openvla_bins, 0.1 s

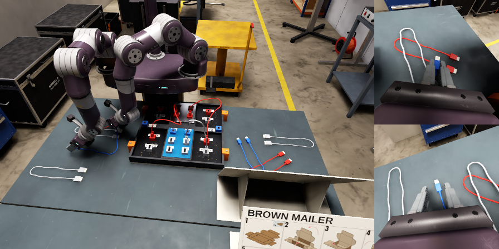R -514 91 1058, -69 39 60, 24 -66 71, 41. L -376 -14 1161, -61 14 78, 61 -55 58, 14. Base. Camera 837, 0 -72 -69

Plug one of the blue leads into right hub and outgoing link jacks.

127 128 129 128 125 125 111 128 128 128 128 128 128 0 128 128 128
